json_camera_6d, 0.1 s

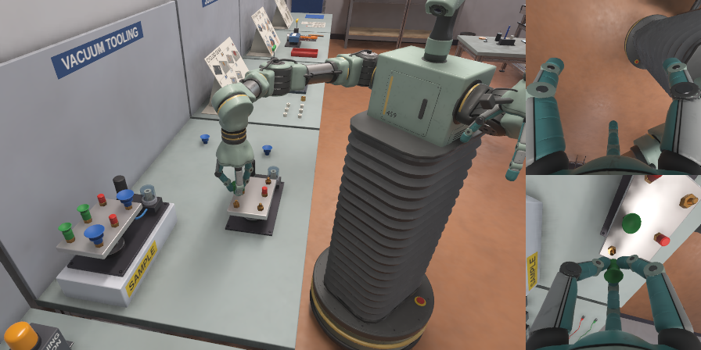R -70 35 901, -1 82 58, 97 15 -21, 12, tips 0 -14 146, 12 7 146, -12 7 145. L 495 -45 688, 0 82 58, -60 -47 65, 142, tips 0 82 147, 71 -41 147, -71 -41 147. Base. Camera 700, 1 -82 -57
{"right": {"position": [-0.070, 0.035, 0.901], "rotation": [0.256, -0.556, 0.790, 0.967, 0.152, -0.206], "gripper": 0.012, "thumb": [0.000, -0.014, 0.146], "index": [0.012, 0.007, 0.146], "middle": [-0.012, 0.007, 0.145]}, "left": {"position": [0.495, -0.045, 0.688], "rotation": [-0.803, 0.340, -0.489, -0.596, -0.466, 0.654], "gripper": 0.142, "thumb": [0.000, 0.082, 0.147], "index": [0.071, -0.041, 0.147], "middle": [-0.071, -0.041, 0.147]}, "base": [0.000, 0.000, 0.000]}

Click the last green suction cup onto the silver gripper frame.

{"right": {"position": [-0.071, 0.038, 0.902], "rotation": [0.261, -0.553, 0.791, 0.965, 0.158, -0.208], "gripper": 0.000, "thumb": [0.000, -0.003, 0.140], "index": [-0.002, -0.001, 0.137], "middle": [0.002, -0.001, 0.137]}, "left": {"position": [0.496, -0.045, 0.688], "rotation": [-0.803, 0.341, -0.489, -0.596, -0.466, 0.654], "gripper": 0.142, "thumb": [0.000, 0.082, 0.147], "index": [0.071, -0.041, 0.147], "middle": [-0.071, -0.041, 0.147]}, "base": [0.000, 0.000, 0.000]}
